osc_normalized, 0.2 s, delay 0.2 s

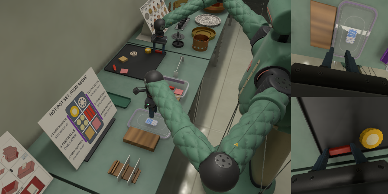R 742 -431 845, 0 0 -100, 99 -11 0, 60. L 603 332 962, 0 -1 -100, -14 -99 1, 31. Base. Camera 408 1195 1863, 19 -72 -67, -97 -26 0

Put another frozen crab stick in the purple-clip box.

[0.000, 0.002, 0.080, 0.000, 0.000, 0.000, 0.01, 0.000, 0.000, 0.000, 0.000, 0.000, 0.000, 0.44, 0.000, 0.000, 0.000]
